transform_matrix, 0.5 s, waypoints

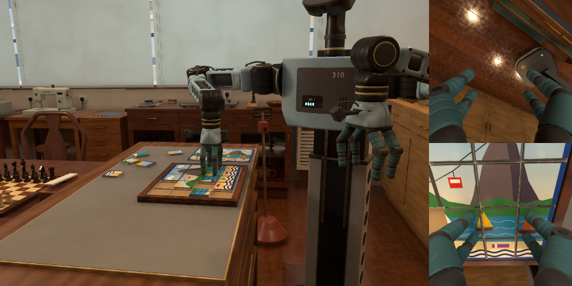R 304 -312 50, 0 0 -100, -92 -38 0, 72, tips 19 -45 131, 19 44 131, -19 44 131, -19 -44 131. L 508 198 180, 0 0 -100, -59 -81 0, 75, tips 19 46 130, 19 -46 131, -19 -46 131, -19 46 131. Base. Camera 1269 332 397, -82 -53 -22, -54 84 -2
right matrix: 0.381 -0.925 -0.001 0.304 -0.925 -0.381 -0.002 -0.312 0.002 0.001 -1.000 0.050; gripper: 0.072; thumb: 0.019 -0.045 0.131; index: 0.019 0.044 0.131; middle: -0.019 0.044 0.131; ring: -0.019 -0.044 0.131
left matrix: 0.809 -0.588 -0.001 0.508 -0.588 -0.809 -0.003 0.198 0.001 0.003 -1.000 0.180; gripper: 0.075; thumb: 0.019 0.046 0.130; index: 0.019 -0.046 0.131; middle: -0.019 -0.046 0.131; ring: -0.019 0.046 0.131
base: 0.000 0.000 0.000

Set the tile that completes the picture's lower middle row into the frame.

right matrix: 0.628 -0.778 0.000 0.260 -0.778 -0.628 0.006 -0.496 -0.004 -0.004 -1.000 0.064; gripper: 0.076; thumb: 0.019 -0.046 0.131; index: 0.019 0.046 0.131; middle: -0.019 0.046 0.131; ring: -0.019 -0.046 0.131
left matrix: 0.809 -0.588 -0.001 0.507 -0.588 -0.809 -0.003 0.198 0.001 0.003 -1.000 0.181; ring: -0.019 0.047 0.131
